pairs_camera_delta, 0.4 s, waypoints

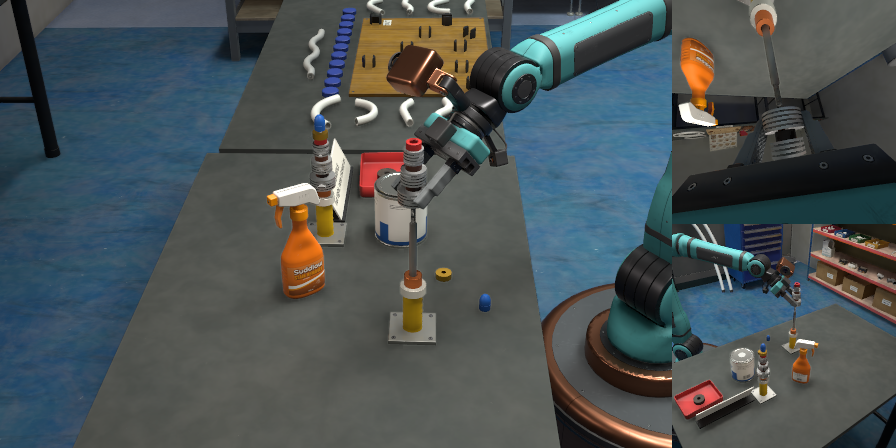R 115 -49 1394, -64 77 -2, 53 43 -73, 48. Camera 967, -4 -85 -53

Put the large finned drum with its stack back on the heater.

position x=+3 y=+74 z=+46 rotation rx=+0.0 ry=+0.0 rz=+0.0 grip=-10
